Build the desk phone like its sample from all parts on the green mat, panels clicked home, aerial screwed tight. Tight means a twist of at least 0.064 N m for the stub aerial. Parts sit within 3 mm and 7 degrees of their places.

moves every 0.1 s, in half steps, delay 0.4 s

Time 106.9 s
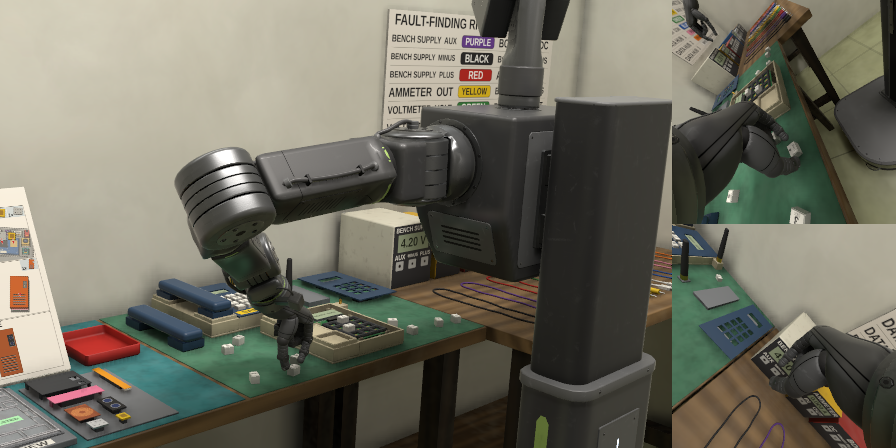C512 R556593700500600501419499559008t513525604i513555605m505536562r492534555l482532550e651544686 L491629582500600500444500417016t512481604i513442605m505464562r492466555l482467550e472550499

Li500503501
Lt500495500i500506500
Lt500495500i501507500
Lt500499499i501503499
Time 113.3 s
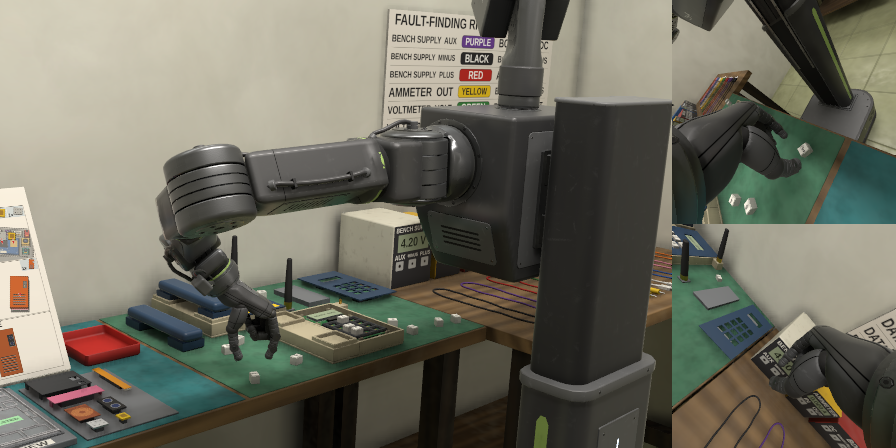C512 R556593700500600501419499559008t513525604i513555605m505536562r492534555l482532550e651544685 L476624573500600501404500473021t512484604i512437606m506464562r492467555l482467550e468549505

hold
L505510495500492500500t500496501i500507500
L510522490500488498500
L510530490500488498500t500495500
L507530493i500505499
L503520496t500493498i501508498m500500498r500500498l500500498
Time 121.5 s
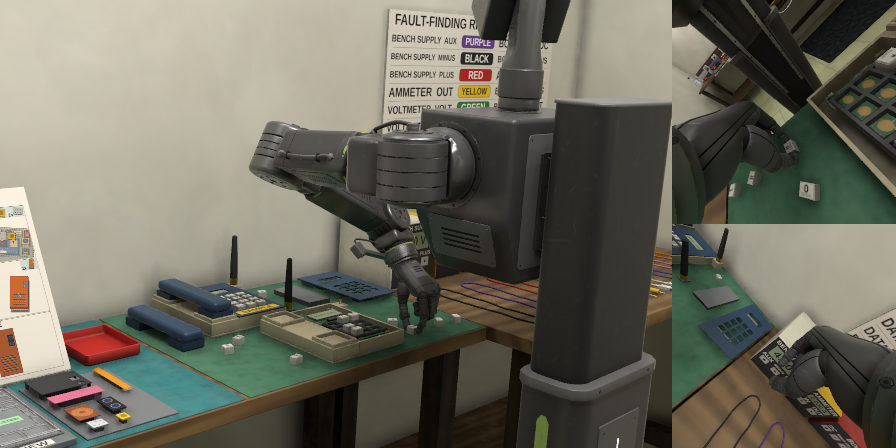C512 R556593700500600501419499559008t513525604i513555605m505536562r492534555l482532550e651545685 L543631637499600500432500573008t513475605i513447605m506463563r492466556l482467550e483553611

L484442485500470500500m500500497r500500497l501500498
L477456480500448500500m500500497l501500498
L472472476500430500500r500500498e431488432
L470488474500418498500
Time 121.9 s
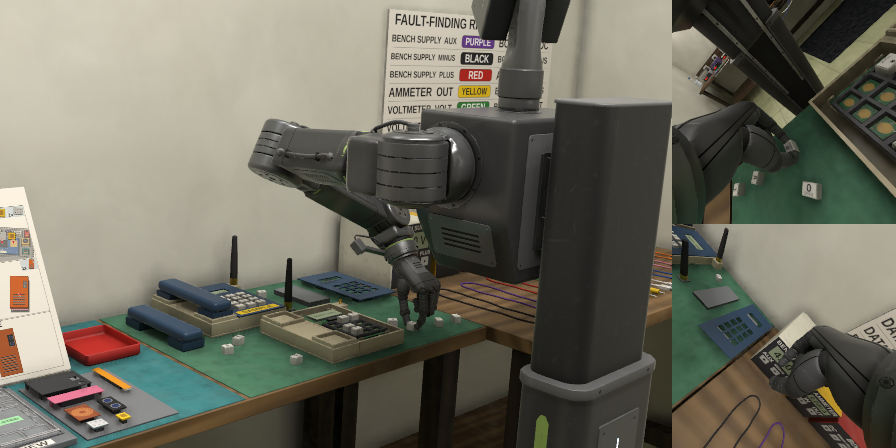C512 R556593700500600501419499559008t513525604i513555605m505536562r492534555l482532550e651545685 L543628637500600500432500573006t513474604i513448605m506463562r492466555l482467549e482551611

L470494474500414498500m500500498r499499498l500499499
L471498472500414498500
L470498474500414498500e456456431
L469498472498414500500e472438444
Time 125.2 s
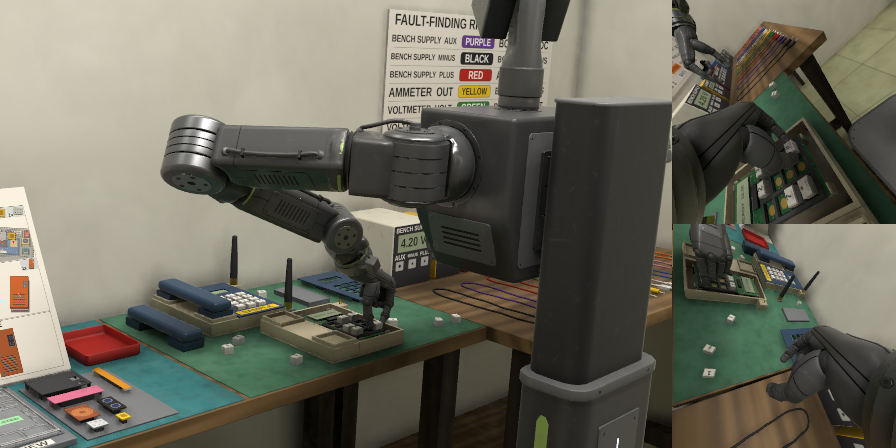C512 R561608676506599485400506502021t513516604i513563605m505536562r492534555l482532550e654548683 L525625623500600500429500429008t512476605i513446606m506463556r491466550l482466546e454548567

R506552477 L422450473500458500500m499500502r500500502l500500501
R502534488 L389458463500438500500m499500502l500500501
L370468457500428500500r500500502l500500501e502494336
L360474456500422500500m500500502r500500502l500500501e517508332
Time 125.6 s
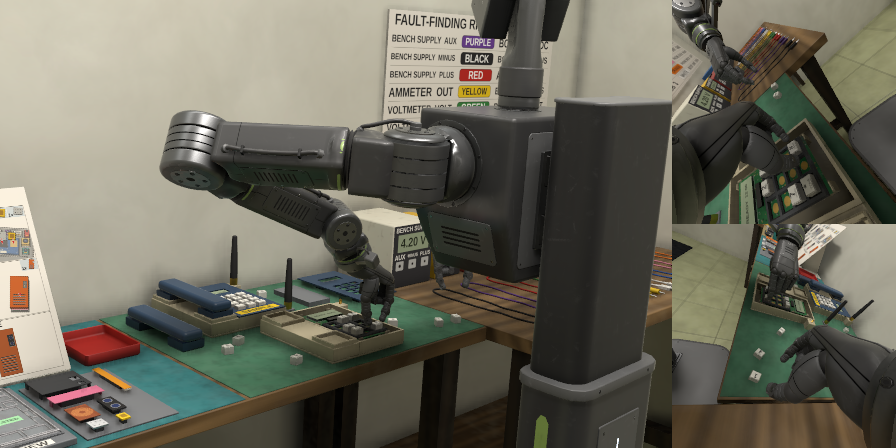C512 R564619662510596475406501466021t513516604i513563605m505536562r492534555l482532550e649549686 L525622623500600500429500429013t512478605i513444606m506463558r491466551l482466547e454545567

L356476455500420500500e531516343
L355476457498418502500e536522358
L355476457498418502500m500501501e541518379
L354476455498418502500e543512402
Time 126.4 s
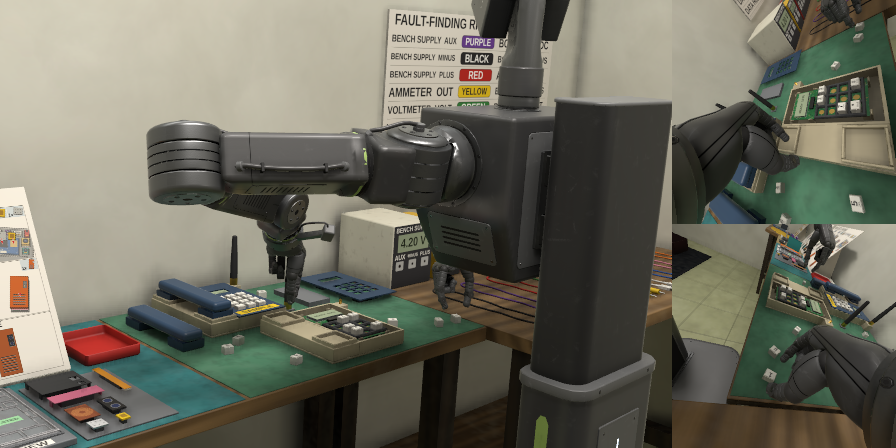C512 R565626659511596474408500460021t513516604i513563605m505536562r492534555l482532550e646551689 L486611611501600500496500400013t512478605i513443606m505463562r491466555l481466549e458545521

L425488476500458502500
L456492486500476502500
L479496494500488502500
L494498497
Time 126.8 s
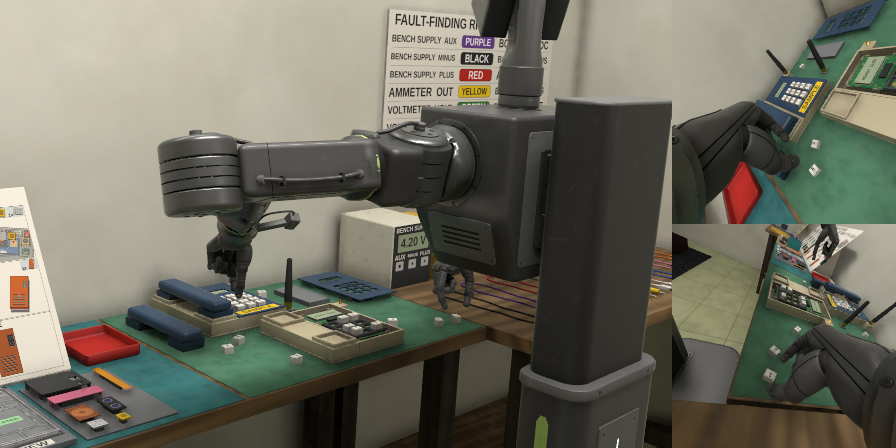C512 R565626659511596474408500460021t513516604i513563605m505536562r492534555l482532550e645550689 L463607604501600500539500408012t512478605i513443606m505464562r491466555l481466549e464546509

hold
hold
hold
hold
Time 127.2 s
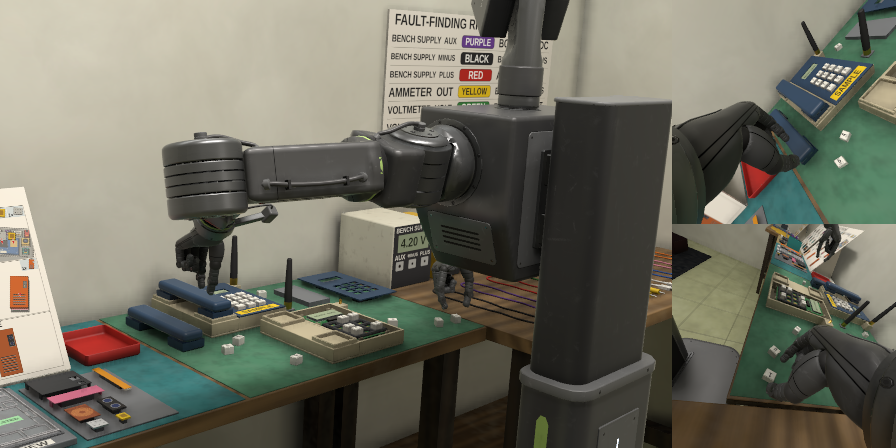C512 R564626659511596474408500460021t513516604i513563605m505536562r492534555l482532550e645550689 L453605601500600500555500417012t512478605i513443606m505464562r491466555l481466549e466546507

R500500498
hold
hold
R500500498
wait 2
R501510494498504500500t500505500i500495500
R502520488498508500500
R504528489i500494500
R503528492t500504500i500494500
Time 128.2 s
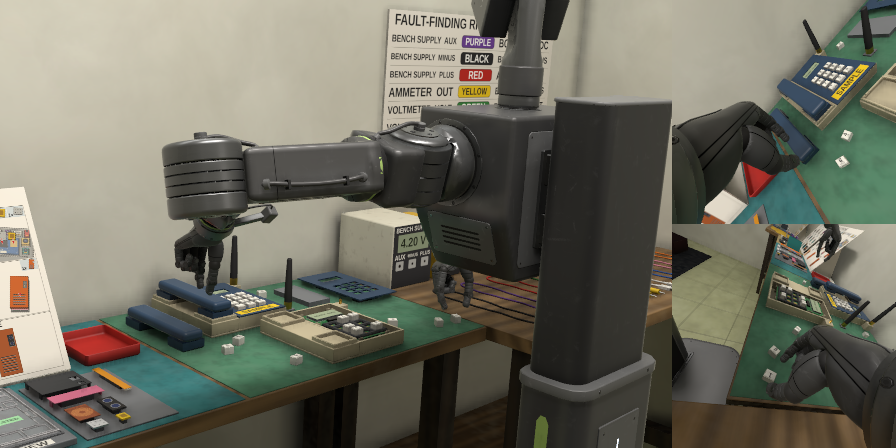C512 R564626659511596474408500460021t513516604i513563605m505536562r492534555l482532550e645550689 L453605601500600500556500417012t512478605i513443606m505464562r491466555l481466549e466546507

R503520496i500494500
Rt500503500i500494500
Rt499504500i500494500
Rt500504500i501494500
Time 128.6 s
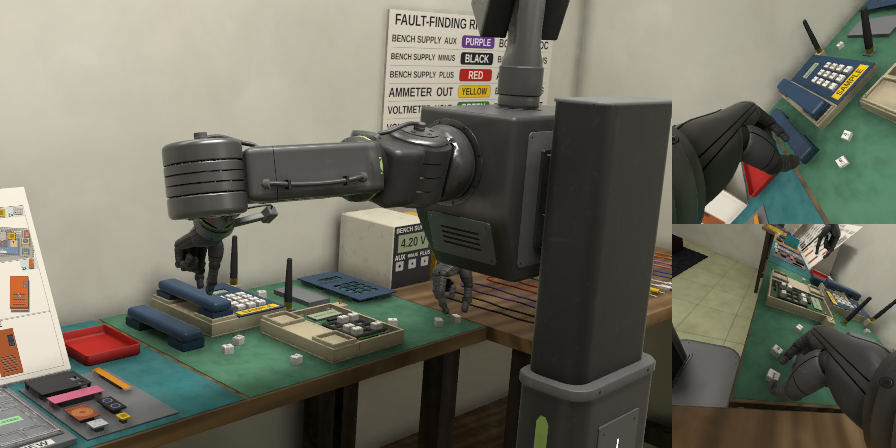C512 R564628657511596473407500463014t513520604i513558606m505536562r492534555l482532550e644551689 L453605601500600500555500417012t512478605i513443606m505464562r491466555l481466549e466546507

Rt500504500i501494500
Rt500501500
Rt501504499i501494498l500501500
R502496500t501506498i501493497m500500498r500500498l500501498
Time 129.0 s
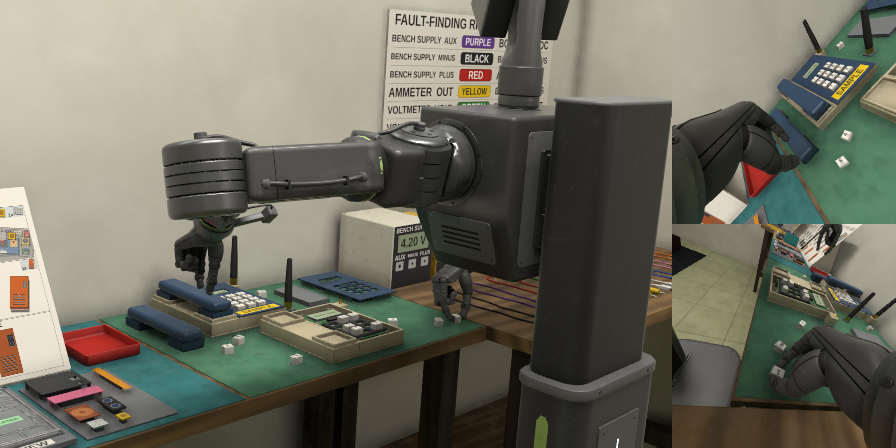C512 R565631657511596472407500464007t513524604i513551606m505536562r492534555l482532550e644552690 L453605601500600500555500417012t512478605i513443606m505464562r491466555l481466549e466546507

R502480500t501509498i501492497m500500497l501500498
R498460498r500500498l501500498
R487436492502492502500t500508499m500500497r500500498l500500498
R473424483502482502500r500500498
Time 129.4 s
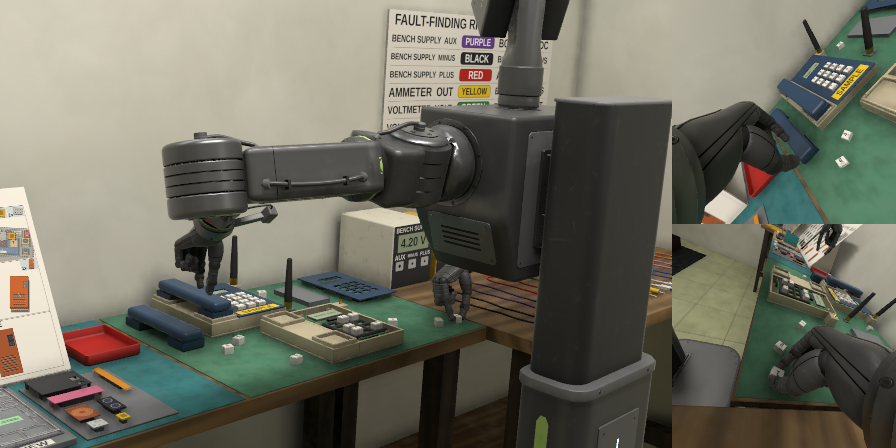C512 R565631657511596472407500464004t513525605i514547606m505536562r492534555l482532550e644552690 L453605601500600500556500417012t512478605i513443606m505464562r491466555l481466549e466546507

R452436473503460505500
R434460461505440505500m500501498r499501498l500501499
R423482455507426507500
R417492452506420509500
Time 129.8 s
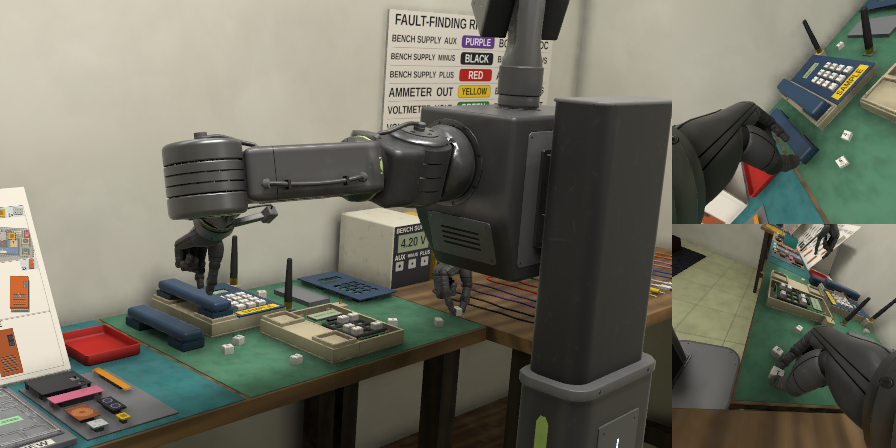C512 R564626657511596473407500463003t513526605i514547606m505536559r492534553l482533547e645551689 L453605601500600500555500417012t512478605i513443606m505464562r491466555l481466549e466546507

R418496450506420509500
R418498448506420509500
R418498448506420509500e332510505
R418498450507418507500e333508491
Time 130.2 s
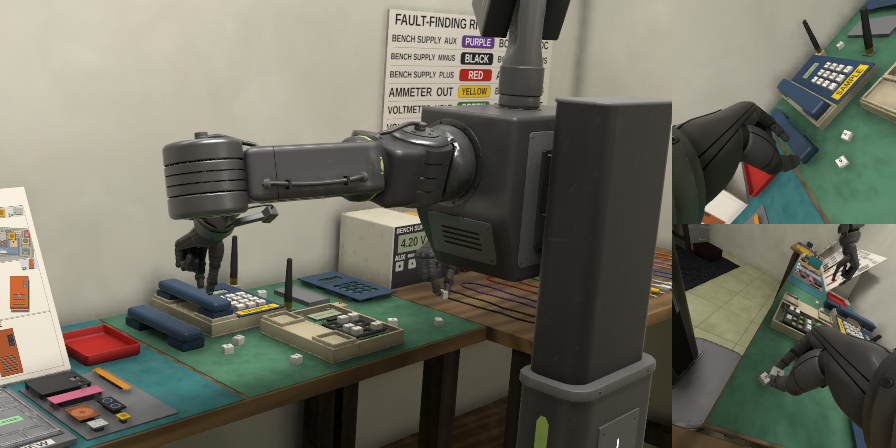C512 R555618652515597479421499438004t512526605i514547606m505537556r491535550l482534546e631549696 L453605601500600500556500417012t512478605i513443606m505464562r491466555l481466549e466546507

R418498450504418501500e330510475
R418498450503418496500e325510455
R416498450501420492500e325502437
R416498448501420492500t502508498i501493498e322478416
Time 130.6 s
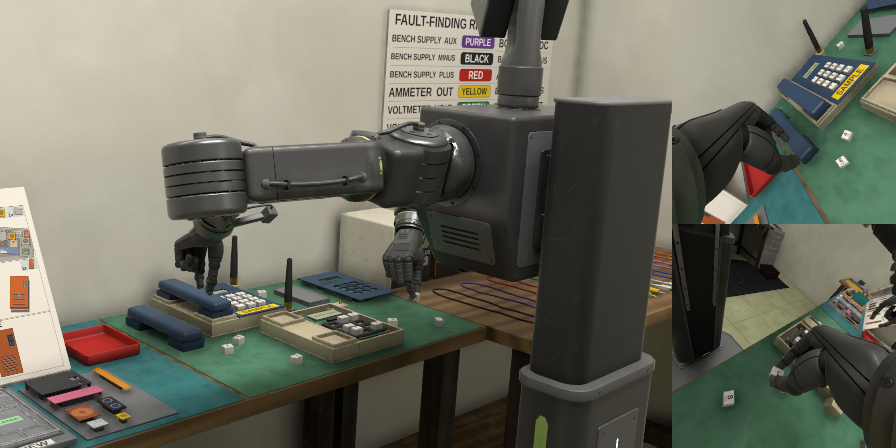C512 R541617644518598491458499409004t512526605i514547606m505538556r491535550l482534545e604551700 L453605601500600500556500417012t512478605i513443606m505464562r491466555l481466549e466546507

R418498450504420491500e330464397
R420500451504420491500e336454376
R424502451504422491500e349438350
R433506457503430492500e365418327
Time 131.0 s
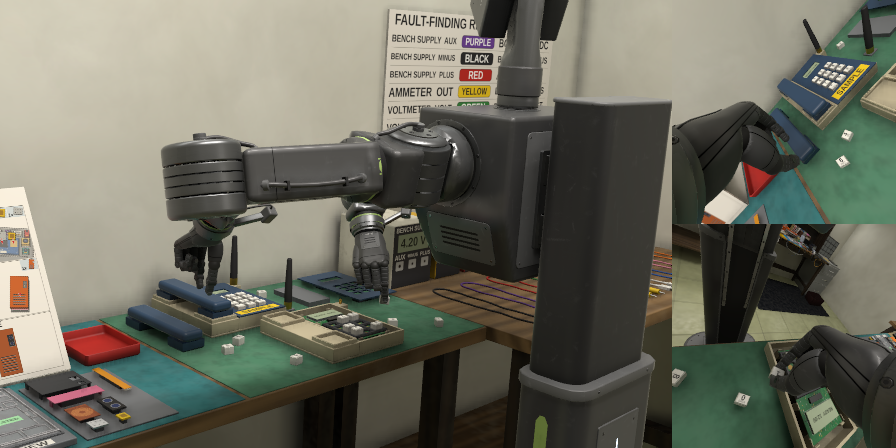C512 R527617637521598501504501400004t512526605i514547606m505538556r491535550l482534545e576553694 L453606601500600500556500417012t512478605i513443606m505464562r491466555l481466549e466546507

R449512470503450496500e403438352
R467518482e445470400
R485524493502490502500
R496528499
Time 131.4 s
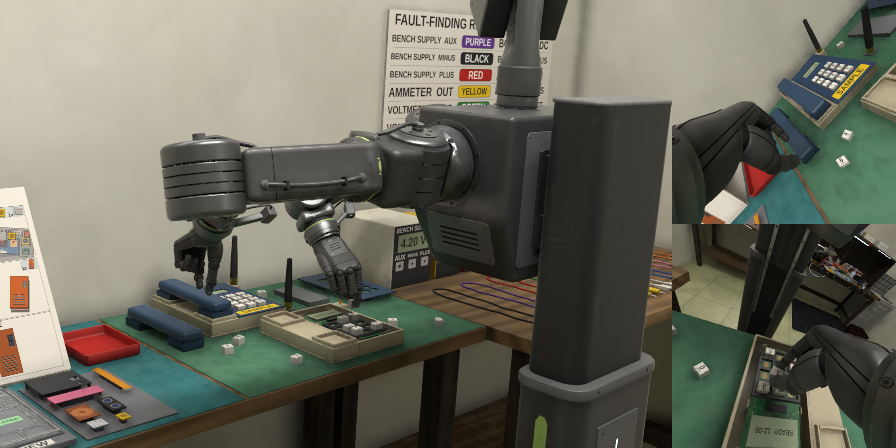C512 R513618629524596513548500412004t513526605i513547606m505537556r491535550l482534545e548546675 L453606601500600500556500417012t512478605i513443606m505464562r491466555l481466549e466546507

R502522500
R502512498
hold
hold
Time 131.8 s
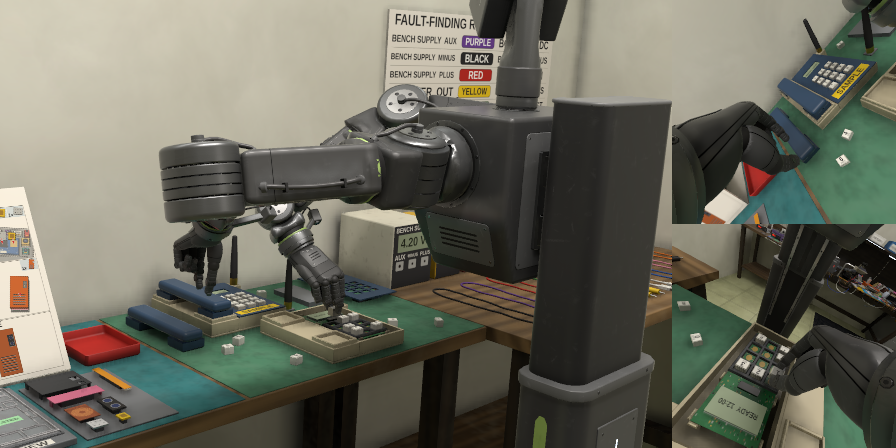C512 R506620625523596519566499425004t513526605i513547606m505537556r491535550l482534545e536539655 L453606601500600500556500417012t512478605i513443606m505464562r491466555l481466549e466547507

hold
hold
hold
hold
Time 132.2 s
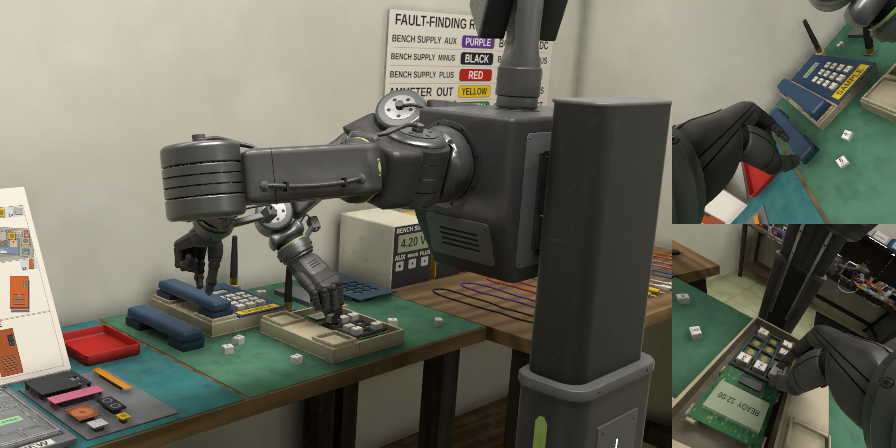C512 R506623625522596519566500425004t513526605i513547606m505537556r491535550l482534545e535541655 L453606601500600500555500417012t512478605i513443606m505464562r491466555l481466549e466547507

hold
R504498501
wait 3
R506500501
R508504499500498500500e505508507
R506508499e505514507
R504510499t500506498i501494498e500518502
R504508501t500502499i500498499e500516502
Rt500499500i500501500e498510500
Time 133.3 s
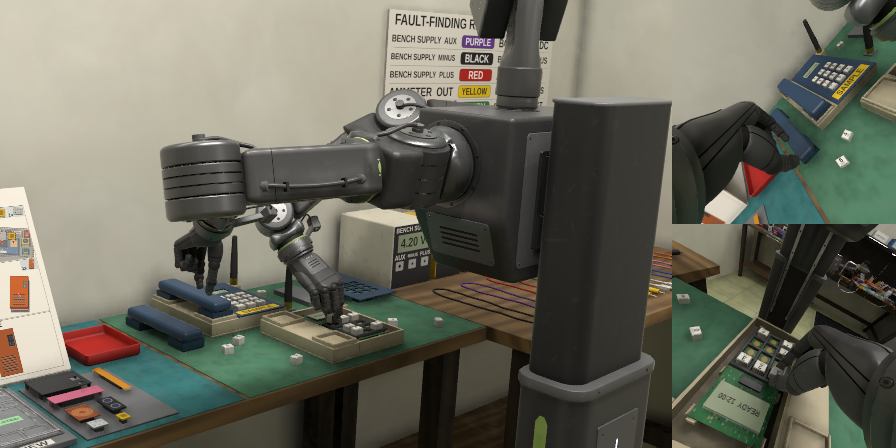C512 R506623625522596519566500425004t513526605i513547606m505537556r491535550l482534545e535541655 L453606601500600500555500417012t512478605i513443606m505464562r491466555l481466549e466547507

Rt500499500
Rt500498500i500502500
Rt501498500i500503500
Rt500495500i499507500m500500501r500500501l500500501
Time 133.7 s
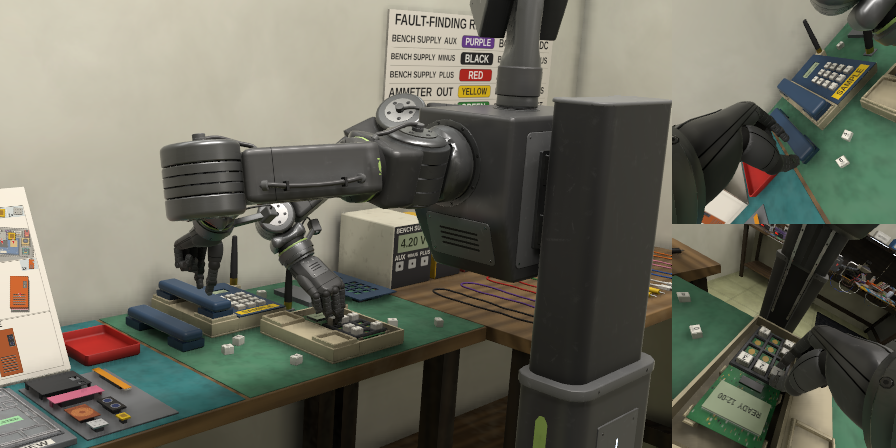C512 R507625625522596519567500425004t513526605i513548606m505537556r491535550l482534545e536543656 L453605601500600500556500417012t512478605i513443606m505464562r491466555l481466549e466546507

Rt500498500m500499503r500499502l500499502
Rt499501500i499504500m500499503r500498503l501499502
Ri500501499m500500504r500499503l501499502
R502496500m500499503l501499502
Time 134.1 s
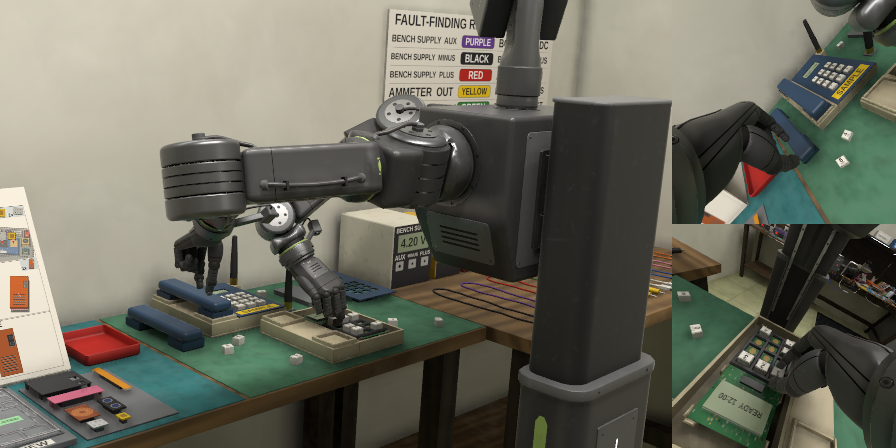C512 R507625625522596519567500425007t513523605i513550606m505537556r491535550l482534545e536543656 L453606601500600500555500417012t512478605i513443606m505464562r491466555l481466549e466546507

R504480501t500502500m500500502r500500502
R511462506500504502500m500500502l500500501e510466514
R534458527498520510500e538450560
R558464547496538520500t500497499i500502500l500500501e579450612
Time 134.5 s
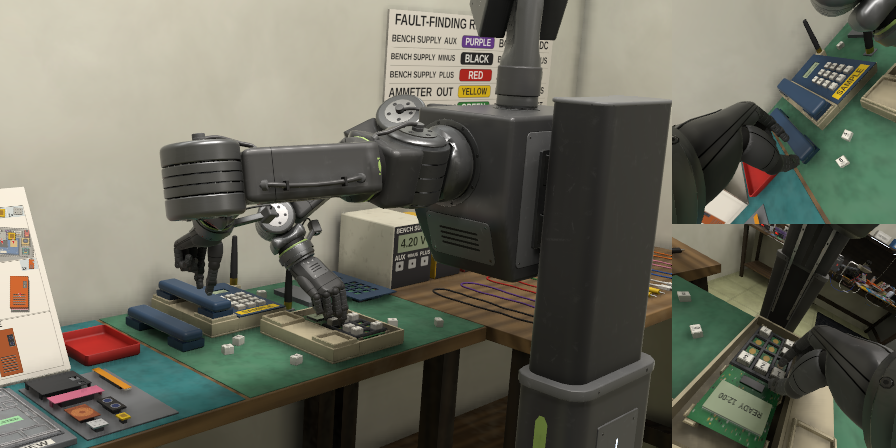C512 R507625625522596519567500425011t512522605i513555606m505537559r491533553l482533548e536543656 L453606601500600500555500417012t512478605i513443606m505464562r491466555l481466549e466546507

R580478564493554527500t500492499i500507500e622470653
R592486572488562530500t500492500e658500666
R596494575486566530500e683522654
R593498570485566528500
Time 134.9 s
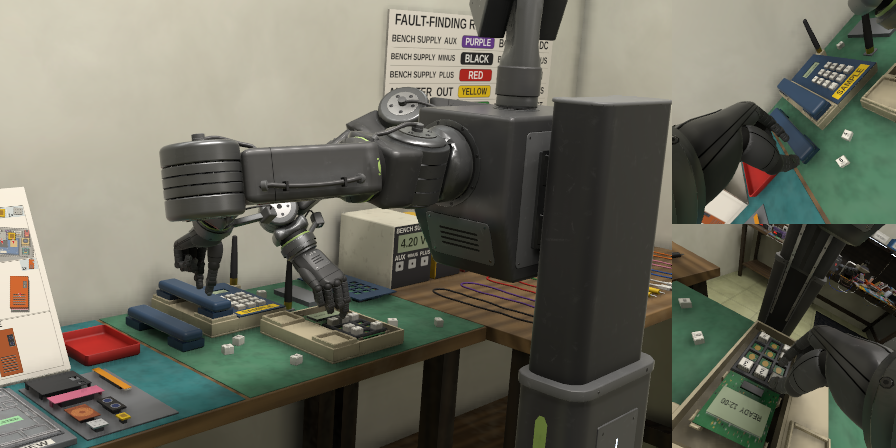C512 R508621626521596519565501424009t512524605i513555605m505536562r491533555l482532549e537538659 L453606601500600500555500417012t512478605i513443606m505464562r491466555l481466549e466546507

R580510560486556522500
R563522546489542516500
R542536528492526509500
R522542514
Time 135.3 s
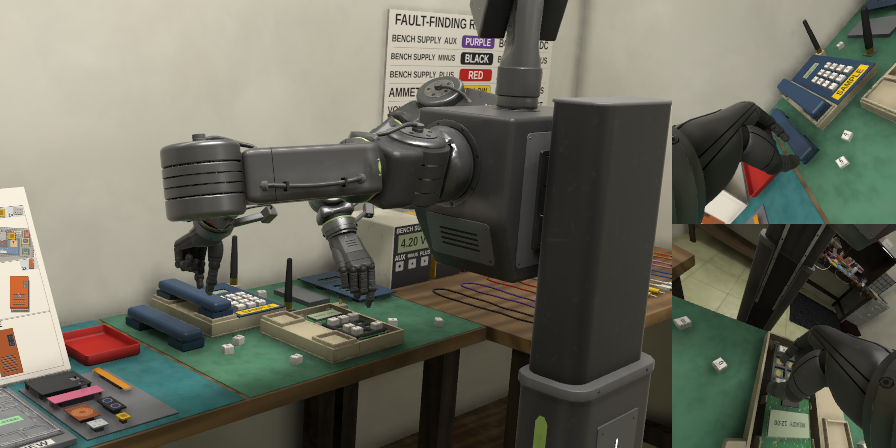C512 R521618637510599509536505407020t512517605i513562605m505537563r491533555l482532550e560535685 L453605601500600500555500417012t512478605i513443606m505464562r491466555l481466549e466547507

R509534506
hold
hold
hold
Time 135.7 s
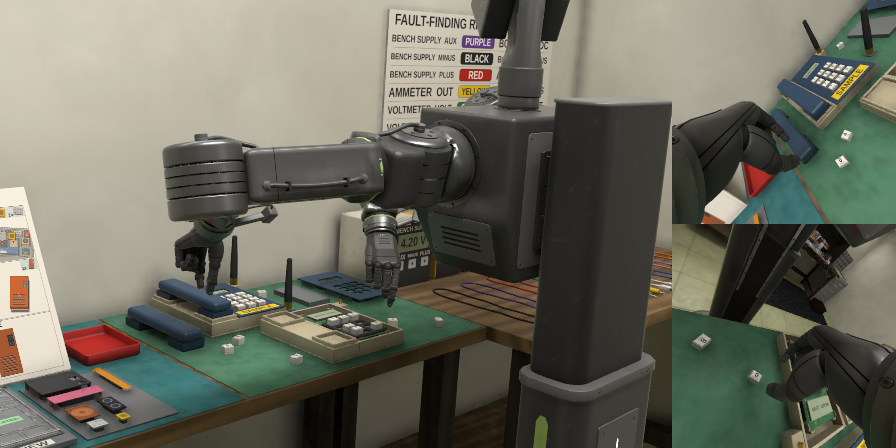C512 R532621646500600501509501400021t512516605i513562605m505537563r491533555l482532550e583539697 L453605601500600500555500417012t512478605i513443606m505464562r491466555l481466549e466547507

hold
hold
hold
R508510499500492500500t500507500i499496500
